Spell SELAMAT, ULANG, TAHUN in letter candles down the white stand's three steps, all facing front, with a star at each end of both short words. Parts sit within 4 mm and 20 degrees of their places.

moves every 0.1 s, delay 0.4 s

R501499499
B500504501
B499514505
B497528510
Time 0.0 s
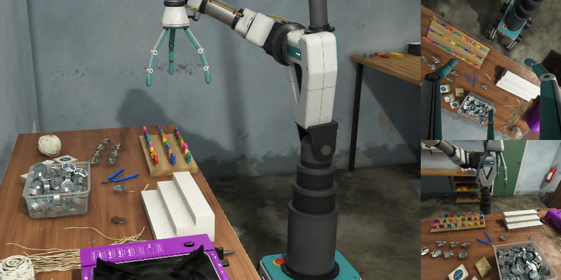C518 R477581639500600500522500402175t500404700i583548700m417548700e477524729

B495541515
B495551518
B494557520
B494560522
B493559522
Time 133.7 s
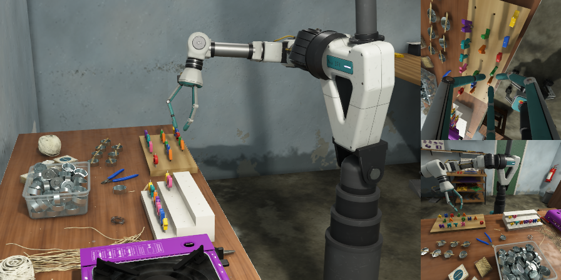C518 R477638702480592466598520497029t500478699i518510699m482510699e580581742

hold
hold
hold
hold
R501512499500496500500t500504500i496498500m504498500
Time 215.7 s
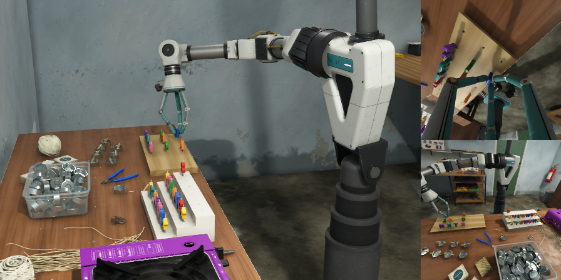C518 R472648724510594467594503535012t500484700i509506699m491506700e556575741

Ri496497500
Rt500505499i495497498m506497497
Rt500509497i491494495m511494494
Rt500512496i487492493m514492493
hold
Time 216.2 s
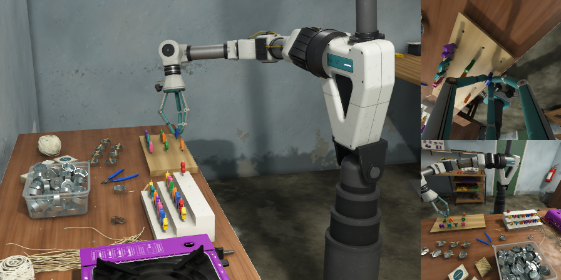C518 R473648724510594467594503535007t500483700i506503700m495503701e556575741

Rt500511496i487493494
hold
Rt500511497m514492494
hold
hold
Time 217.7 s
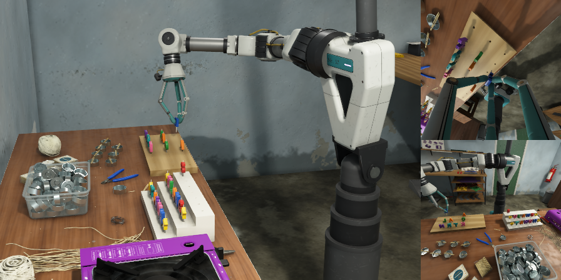C518 R473633719511594468592503540004t500486699i505503699m496503700e555573741

R504479437500460500500
R504485435499459500500
R505490434499459500500
R505494433499459499500
R506496432500459499500e455475474
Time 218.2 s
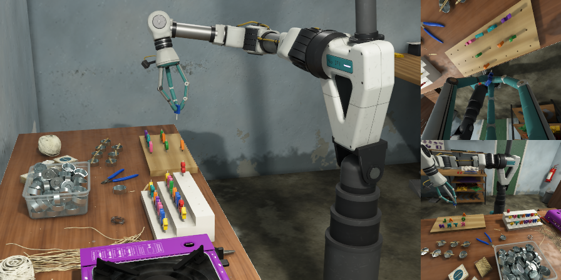C518 R474619701524594476566502575004t500486699i505503699m496503700e545567739

R506498432500459500500e454474470
R507498431499459500500e455474465
R508499431499460500500e455476460
R507499431499460500500e454478454
R508499431499460500500e456478450
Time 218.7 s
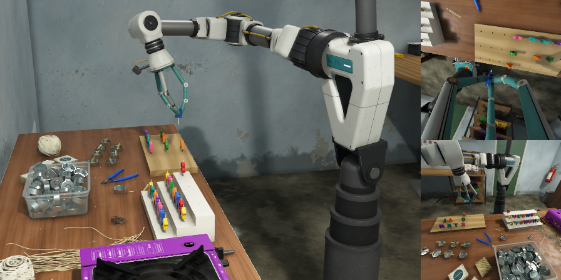C518 R476616674534594495511502599004t500486699i505503699m496503700e527557730

R508498431499459500500
R509498431499459500500
R510499430500459500500
R511499430500460500500e466486435
R511499430499460500500e472487433
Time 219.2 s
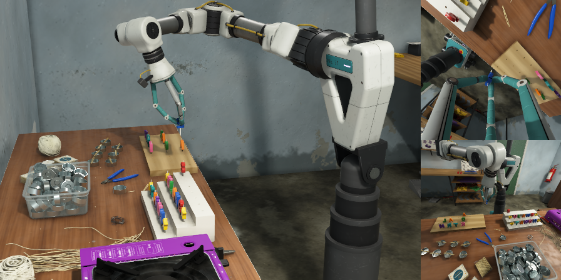C518 R478616646531594515452502588004t500486699i505503699m496503700e506546712

R511499431499460500500e476487433
R512503432499459500500
R512507435499459500500
R511517447500461500500
R509526462500465500500
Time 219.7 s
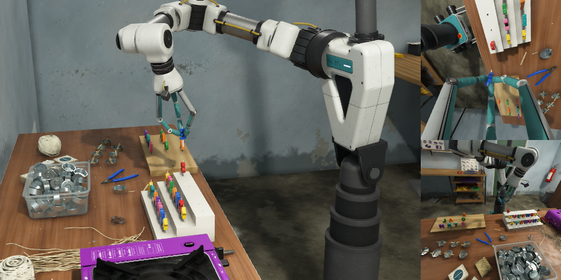C518 R481616615516594531408502540004t500486699i505503699m496503700e488537679

R506528478500472500500
R504525490499479500500
R503517497499488500500
R502511500
hold
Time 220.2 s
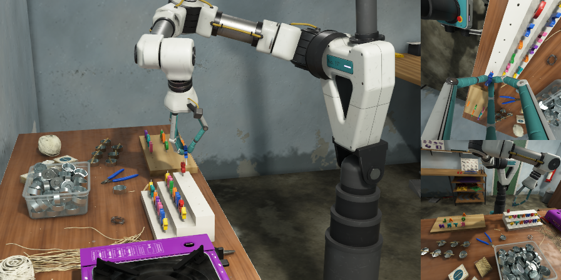C518 R484622595499594535401503490004t500486699i505503699m496503700e483537658

R501502500
hold
hold
hold
hold
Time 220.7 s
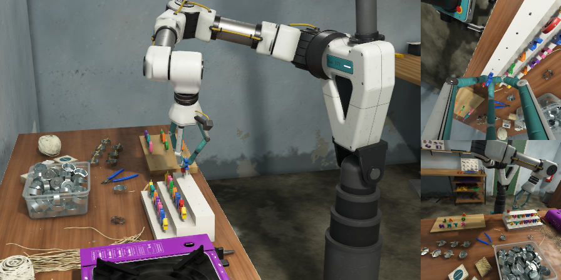C518 R484629594494594534403503476004t500486699i505503699m496503700e482541655

hold
R501500499500500501500
R501502500500499503500
R501504501501499504500e501496497
R502505501501500504500e500499499
R501505500e500499499
R501506500e499504500
R501505500
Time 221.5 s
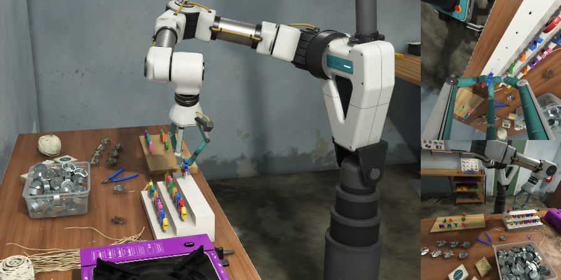C518 R484630594492594534403501475004t500486699i505503699m496503700e482540655

R502505500
R502505500
R501506499
R501505499
R501503499
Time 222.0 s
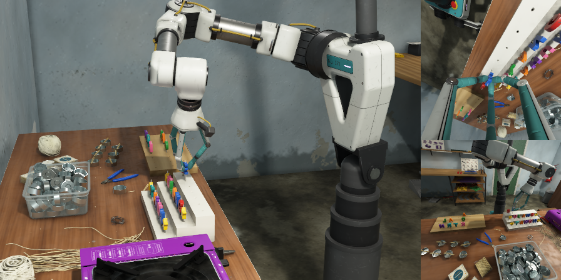C518 R484633594490593535403499476004t500486699i505503699m496503700e482541654

hold
R501500500
hold
hold
hold
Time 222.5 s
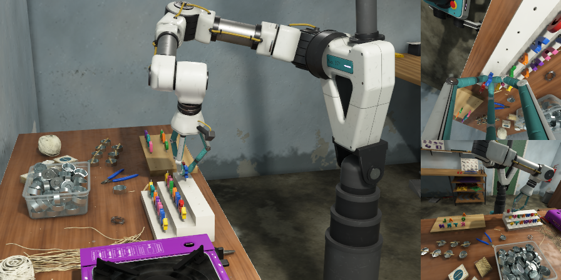C518 R483635594490593535403499476004t500486699i505503699m496503700e482542654

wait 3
Rt500506498i492495497m508495496
Rt500501500i499499500m501499500
Rt500499500i501500500m499500500
Rt500499500i501501500m499501500
Rt500498499i502501499m498501499
Rt500498500
